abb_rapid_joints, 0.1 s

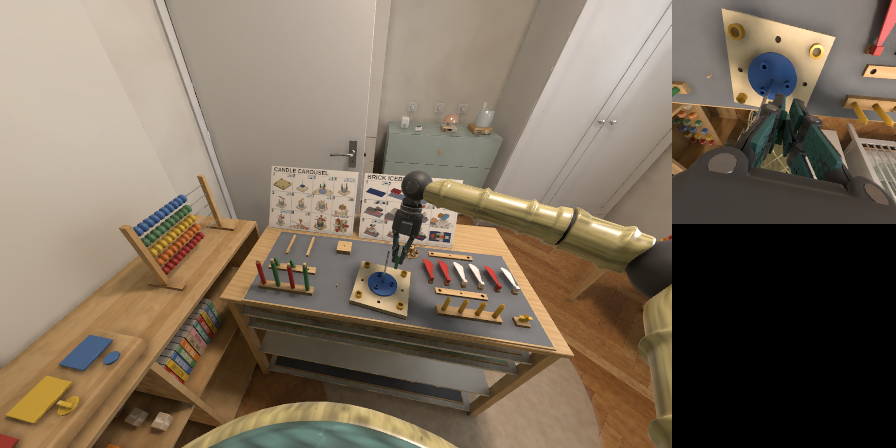R joints 93 32 87 98 109 93 -106, 685 -27 177, -31 4 -95, -12 -99 0, 9. Torso joints 593. Base. Camera 134 24 705, 76 22 -61, 28 -96 0
MoveAbsJ [92.6,31.6,87.2,98.3,109.4,93.2,-106.2], vmax, fine, tool0;
g_MoveTo 8.9;
Set_torso [593.2];
Set_base [0.0,0.0,0.0];

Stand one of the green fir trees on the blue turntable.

MoveAbsJ [90.7,30.9,85.6,97.9,107.1,92.0,-110.0], vmax, fine, tool0;
g_MoveTo 0.0;
